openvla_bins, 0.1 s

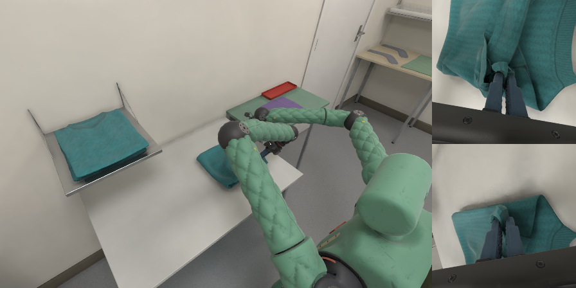R 123 -39 1434, -68 62 39, 60 16 78, 8. L 243 74 1311, -68 62 39, 60 17 78, 7. Base. Camera 990, 0 -74 -67

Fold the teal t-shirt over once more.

128 128 128 128 128 128 30 128 127 128 128 129 127 23 128 128 128
